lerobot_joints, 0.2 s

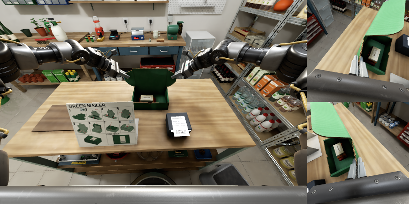R joints 104 32 -115 79 -27 28 -99, 686 -130 1036, 24 68 -69, 96 -29 4, 2. L joints 106 34 -122 77 -21 34 -100, 689 168 1037, 23 -69 -69, -96 -28 -4, 2. Torso joints 727. Base. Head 0 49. Camera 127 0 1421, 66 0 -75, 0 -100 0
{"right_j1.pos": 103.7, "right_j2.pos": 31.7, "right_j3.pos": -115.0, "right_j4.pos": 78.6, "right_j5.pos": -26.8, "right_j6.pos": 27.8, "right_j7.pos": -99.0, "right_grip.pos": 2, "left_j1.pos": 106.4, "left_j2.pos": 33.6, "left_j3.pos": -122.0, "left_j4.pos": 76.6, "left_j5.pos": -21.5, "left_j6.pos": 33.8, "left_j7.pos": -99.6, "left_grip.pos": 2, "t1.pos": 727.0, "forward.pos": 0.0, "left.pos": 0.0, "turn_left.pos": 0.0, "pan.pos": 0.0, "tilt.pos": 48.6}

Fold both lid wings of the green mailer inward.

{"right_j1.pos": 104.3, "right_j2.pos": 34.9, "right_j3.pos": -113.2, "right_j4.pos": 91.9, "right_j5.pos": -27.1, "right_j6.pos": 7.4, "right_j7.pos": -83.9, "right_grip.pos": 0, "left_j1.pos": 106.8, "left_j2.pos": 37.9, "left_j3.pos": -118.5, "left_j4.pos": 90.2, "left_j5.pos": -23.4, "left_j6.pos": 13.1, "left_j7.pos": -86.4, "left_grip.pos": 0, "t1.pos": 725.8, "forward.pos": 0.1, "left.pos": 0.0, "turn_left.pos": 0.0, "pan.pos": 0.0, "tilt.pos": 48.5}
